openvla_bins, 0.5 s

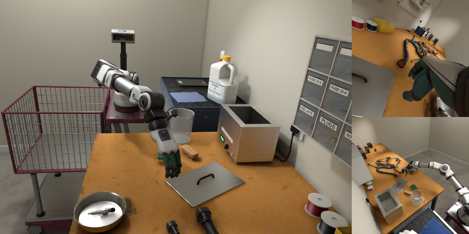R -16 175 865, 3 94 33, 42 28 -86, 45, tips 15 17 124, 21 77 125, 4 77 125, -13 77 121. Camera 1463, 6 -92 -38

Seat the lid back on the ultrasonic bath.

206 118 175 145 105 117 121 128 128 128 128 128 128 128 128 128 128 128 128
